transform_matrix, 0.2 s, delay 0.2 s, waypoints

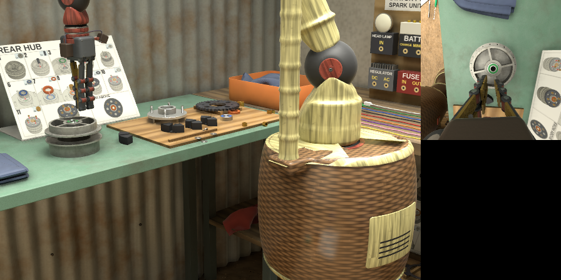R 510 462 973, 0 -1 -100, 98 21 0, 18. Base. Camera -975 1070 1306, 79 -55 -27, -57 -82 -1
matrix: -0.211 0.977 -0.001 0.510 0.977 0.211 -0.007 0.462 -0.007 -0.002 -1.000 0.973; gripper: 0.018
base: 0.000 0.000 0.000

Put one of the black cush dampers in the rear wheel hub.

matrix: -0.826 0.563 -0.006 0.506 0.563 0.826 -0.003 0.370 0.004 -0.006 -1.000 0.960; gripper: 0.047
base: -0.001 0.000 0.000
